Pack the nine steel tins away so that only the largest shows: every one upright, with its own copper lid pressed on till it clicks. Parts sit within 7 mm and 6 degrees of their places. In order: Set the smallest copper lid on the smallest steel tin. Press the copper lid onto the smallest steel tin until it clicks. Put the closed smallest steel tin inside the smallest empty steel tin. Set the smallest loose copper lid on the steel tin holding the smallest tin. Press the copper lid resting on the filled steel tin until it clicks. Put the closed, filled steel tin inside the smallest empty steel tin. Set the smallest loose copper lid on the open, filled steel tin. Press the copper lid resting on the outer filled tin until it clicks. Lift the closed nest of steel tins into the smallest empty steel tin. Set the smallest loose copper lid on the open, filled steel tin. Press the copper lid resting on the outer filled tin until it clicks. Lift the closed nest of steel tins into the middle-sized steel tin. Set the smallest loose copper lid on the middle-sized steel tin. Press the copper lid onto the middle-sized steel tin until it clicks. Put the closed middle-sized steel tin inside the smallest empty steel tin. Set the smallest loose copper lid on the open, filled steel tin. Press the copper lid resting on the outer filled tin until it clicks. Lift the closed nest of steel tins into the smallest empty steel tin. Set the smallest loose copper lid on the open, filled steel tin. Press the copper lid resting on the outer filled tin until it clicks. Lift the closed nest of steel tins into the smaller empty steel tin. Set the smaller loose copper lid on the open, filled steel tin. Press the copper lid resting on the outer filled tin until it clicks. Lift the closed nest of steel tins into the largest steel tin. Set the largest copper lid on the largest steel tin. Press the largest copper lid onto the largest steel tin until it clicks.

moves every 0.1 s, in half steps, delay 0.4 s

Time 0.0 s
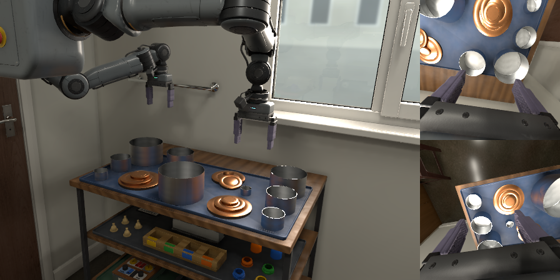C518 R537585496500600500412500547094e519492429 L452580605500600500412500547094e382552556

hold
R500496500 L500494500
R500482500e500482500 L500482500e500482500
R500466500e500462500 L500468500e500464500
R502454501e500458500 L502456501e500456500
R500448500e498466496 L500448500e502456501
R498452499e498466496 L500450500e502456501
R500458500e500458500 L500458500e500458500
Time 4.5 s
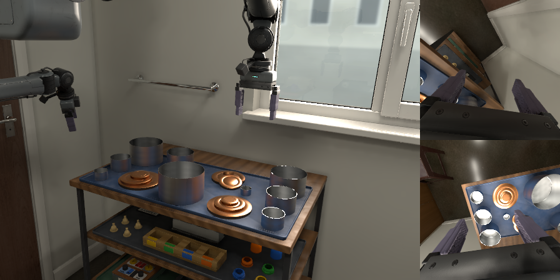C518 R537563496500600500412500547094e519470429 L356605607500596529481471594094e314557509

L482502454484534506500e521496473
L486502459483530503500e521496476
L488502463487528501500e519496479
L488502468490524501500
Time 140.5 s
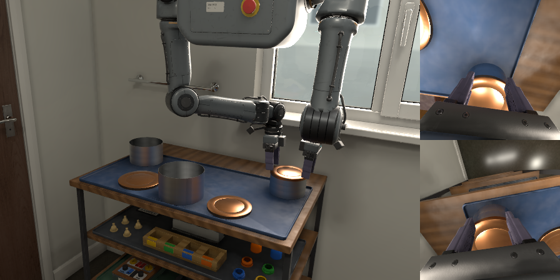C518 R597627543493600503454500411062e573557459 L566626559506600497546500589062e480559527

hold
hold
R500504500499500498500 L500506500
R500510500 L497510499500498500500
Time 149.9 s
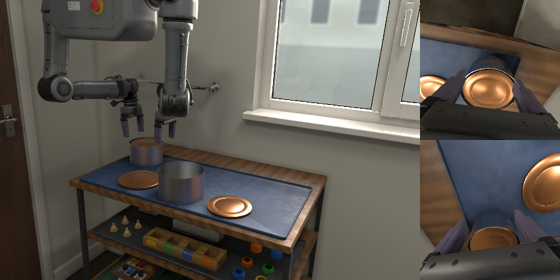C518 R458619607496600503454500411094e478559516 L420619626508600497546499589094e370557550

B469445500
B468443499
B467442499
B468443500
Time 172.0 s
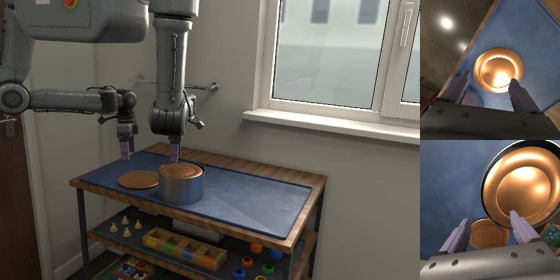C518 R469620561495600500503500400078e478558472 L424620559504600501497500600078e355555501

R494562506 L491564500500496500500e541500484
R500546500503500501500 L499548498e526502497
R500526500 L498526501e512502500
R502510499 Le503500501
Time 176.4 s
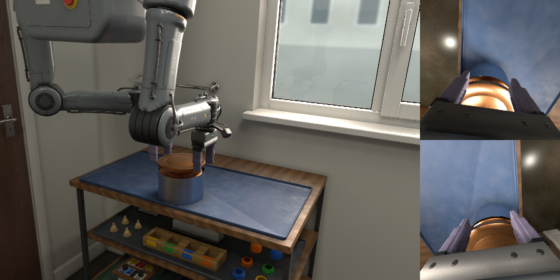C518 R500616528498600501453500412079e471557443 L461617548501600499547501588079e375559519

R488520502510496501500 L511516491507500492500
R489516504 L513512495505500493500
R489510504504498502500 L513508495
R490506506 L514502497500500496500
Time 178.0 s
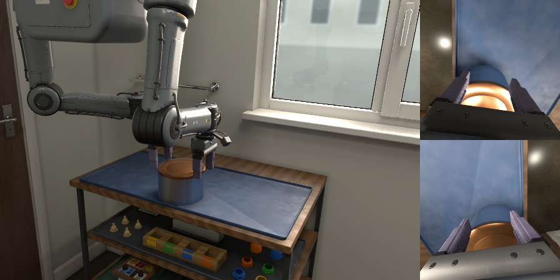C518 R500623528498600504453503412079e473557442 L461623549502600502547497588079e374559520

hold
hold
R500498504 L507494505
R507496501 L498494508
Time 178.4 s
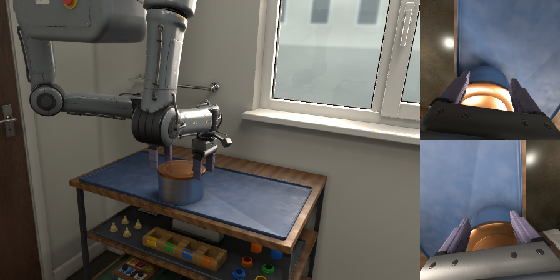C518 R500624528496600501453500412079e473557444 L461624549501600499547500588079e376559518

R508488498500498500500 L495488507500498496500
R502482495 L496486498
R488488500 L509492488499500498500
R479498507 L518498487
R486508508 L515506494
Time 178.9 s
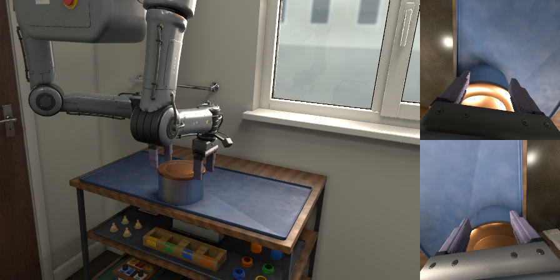C518 R501623528496600502454500411078e472557444 L460623550503600500546499589078e375559517

R498514504 L506514499
R500514500 L500516500
R499514498 L500512500
R499514498 L500514500
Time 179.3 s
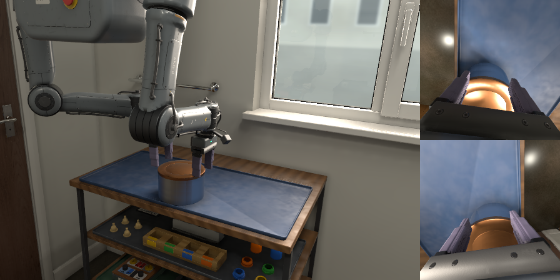C518 R499622529496600502454500411078e472557443 L462622548504600499546499589078e376559517

R499516498
L500514500
hold
R499510498 L500508500
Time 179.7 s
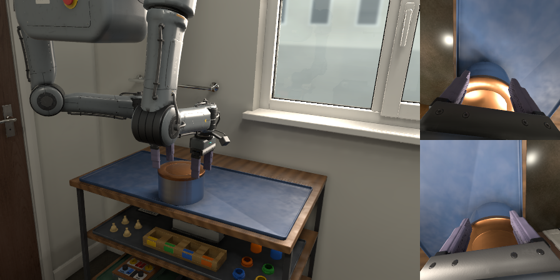C518 R498623529496600502454500411077e473557443 L463623548504600498546500589078e377559516

R499502498 L500500500
R499496498 L500494500
R500490500 L500488500
R500490500 L498490501
hold
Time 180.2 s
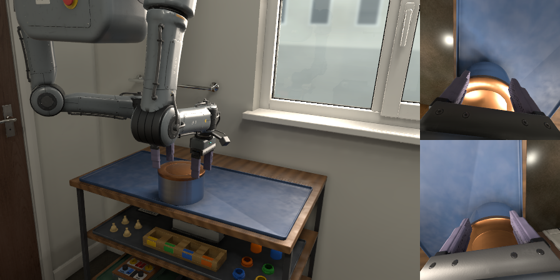C518 R498623529496600502454500411078e472557443 L463623548503600498546500589078e377559516

hold
hold
R502484499 L500484500
R503466498500500500506 L497466502500500500506
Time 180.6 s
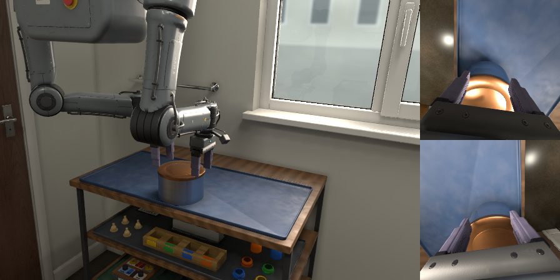C518 R498622529496600502454500411078e472557443 L463622548504600499546499589078e376559517

R513446495 L486446508
R525434488500500500513 L476432514500500500513e479500516
R534430483 L466430517
R538434481500500500516 L464434518498500501508
R530448483 L470448517
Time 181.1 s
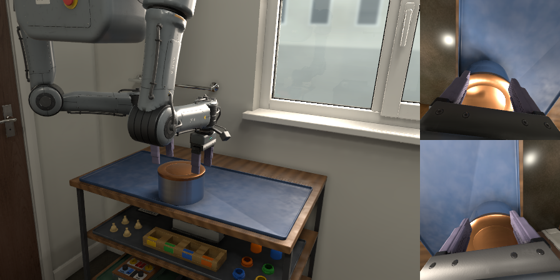C518 R499616529496600502454500411078e468557444 L462616548504600499546499589078e374559518

R519464489 L479466512
R510482494 L490484506
hold
L500500500
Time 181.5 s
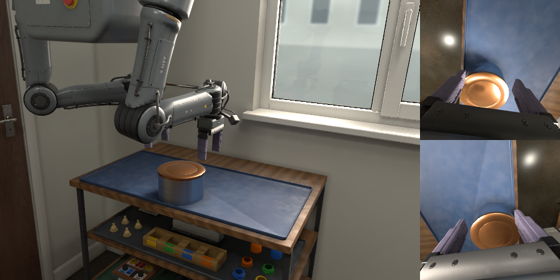C518 R507600525496600503454500411094e460556449 L454600552504600498546500589094e369559520

hold
hold
hold
hold
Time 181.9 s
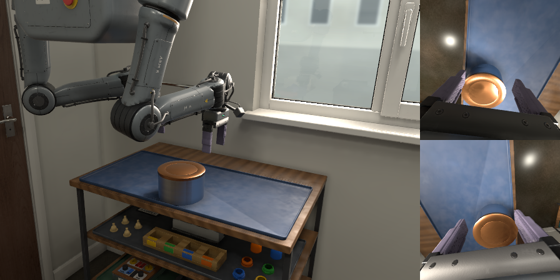C518 R508598524496600502454500411094e459556450 L453598553504600498546500589094e369559521

R499500503
hold
hold
hold
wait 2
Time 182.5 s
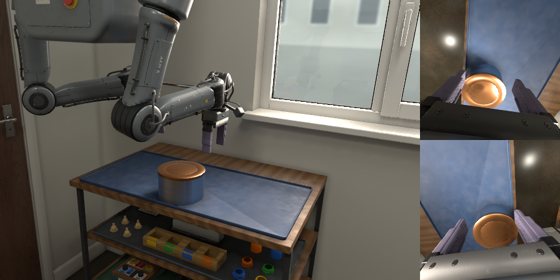C518 R508598524496600502454500411094e460556450 L453598553504600498546500589094e369559521

hold
hold
hold
hold
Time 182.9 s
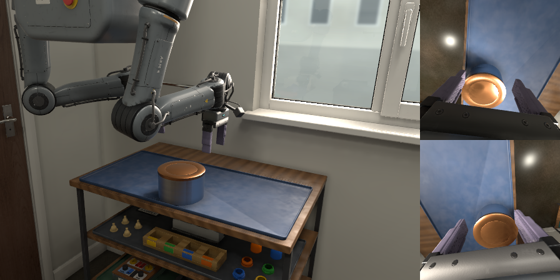C518 R508598524496600502454500411094e460556450 L453598553504600498546500589094e369559521

hold
hold
hold
hold
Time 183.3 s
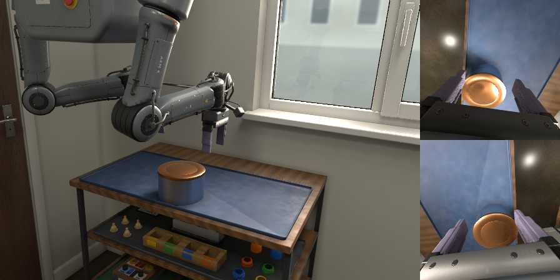C518 R508598524496600502454500411094e460556450 L453598553504600498546500589094e369559521

done
